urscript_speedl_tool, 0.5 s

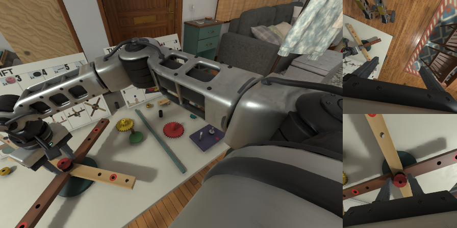R -326 409 212, 0 100 0, -34 0 -94, 43. L -499 -46 -157, 0 100 0, -71 0 -71, 110. Base. Head -45 44. Camera 500, 0 69 72, 100 0 0

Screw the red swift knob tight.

speedl(in_tool([0.000, 0.001, 0.000, 0.00, 0.00, -0.70]), a=5) # right
rq_move(156) # right
speedl(in_tool([0.000, 0.000, 0.000, 0.00, 0.00, 0.00]), a=5) # left
rq_move(0) # left
set_base([0.000, 0.000, 0.000])
set_head([0.00, 0.00])
